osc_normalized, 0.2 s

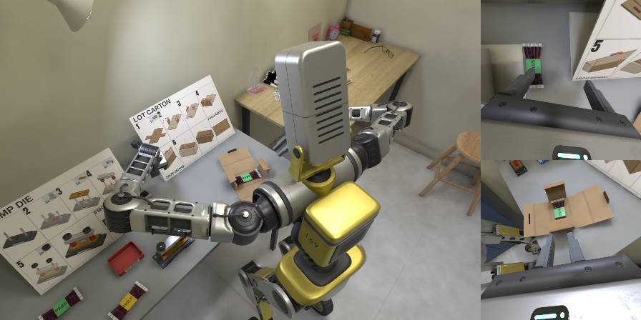R 360 -162 110, 13 75 -65, 99 -17 0, 26. L 559 314 96, 44 -1 -90, -3 -100 0, 96. Base. Camera -273 435 991, 57 -37 -74, -56 -83 -1

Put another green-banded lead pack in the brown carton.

[0.000, 0.000, 0.000, 0.000, 0.000, 0.000, 0.53, 0.025, 0.103, -0.103, 0.006, -0.057, 0.324, -0.74, 0.000, 0.000, 0.000]
